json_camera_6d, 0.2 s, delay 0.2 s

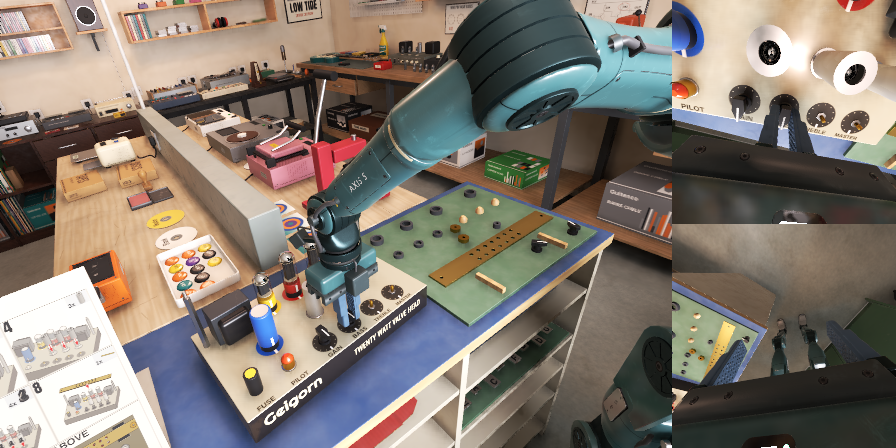R 740 -314 772, 12 85 52, 97 1 -24, 110. L 21 155 633, 12 85 52, 76 -41 50, 14. Base. Camera 542, -12 -85 -52
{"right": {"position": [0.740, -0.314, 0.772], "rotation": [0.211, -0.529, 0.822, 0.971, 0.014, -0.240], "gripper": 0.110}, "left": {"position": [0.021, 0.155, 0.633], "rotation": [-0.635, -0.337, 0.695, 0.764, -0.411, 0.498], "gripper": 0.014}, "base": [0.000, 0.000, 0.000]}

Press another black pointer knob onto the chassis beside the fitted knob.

{"right": {"position": [0.741, -0.314, 0.772], "rotation": [0.210, -0.529, 0.822, 0.971, 0.014, -0.240], "gripper": 0.110}, "left": {"position": [0.021, 0.154, 0.632], "rotation": [-0.635, -0.338, 0.695, 0.764, -0.412, 0.497], "gripper": 0.029}, "base": [0.000, 0.000, 0.000]}
